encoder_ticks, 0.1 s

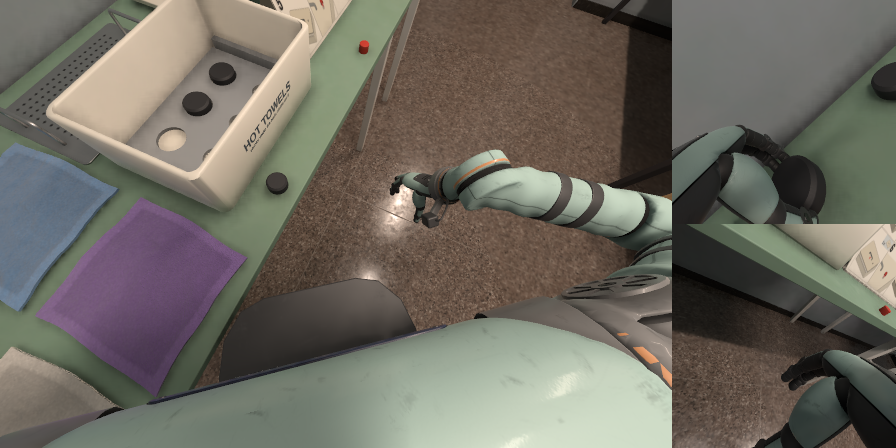R joints 16 74 -27 144 65 -83 76, 345 -240 751, -20 0 -98, 95 26 -19, 73, tips 12 -3 104, 18 82 105, 3 82 106. L joints 8 69 32 67 66 -83 53, 401 772 831, -1 0 -100, -51 -86 0, 52, tips 13 -7 105, 18 -72 106, 3 -72 105. Torso joints 156. Base. Camera 178 -14 1238, 30 -12 -95, -22 -97 6
2226,2888,1742,3689,2789,1099,2916,73,12,-3,104,18,82,105,3,82,106,2143,2832,2411,2808,2800,1101,2646,52,13,-7,105,18,-72,106,3,-72,105,156,0,0,2048

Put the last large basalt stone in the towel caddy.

2226,2888,1742,3688,2789,1100,2916,73,13,-4,104,18,82,105,3,82,106,2119,2857,2449,2873,2854,1022,2694,37,14,-20,104,18,-64,105,3,-67,104,156,0,0,2048
